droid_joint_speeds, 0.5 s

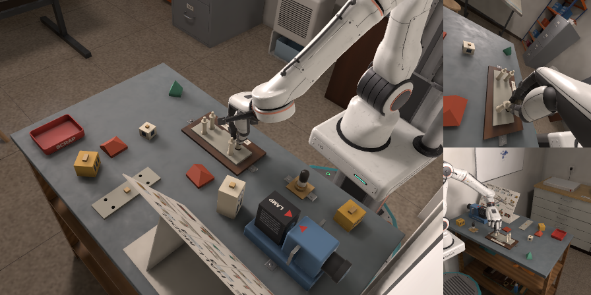R joints 6 6 125 -64 82 103, 429 -182 73, -4 -3 -100, -38 -92 4, 2, tips 21 55 176, 34 75 178, 8 79 177, -15 61 79, -31 59 72. Torso joints 429. Camera 964 373 849, -44 -52 -73, -80 60 6

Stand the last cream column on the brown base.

[0.00, 0.04, 0.01, 0.01, -0.04, 0.04, 1.00, 0.000, 0.002, 0.000, 0.000, 0.000, 0.000, 0.000, 0.000, 0.000, 0.000, 0.000, 0.000, 0.000, 0.000, 0.000, 0.000]
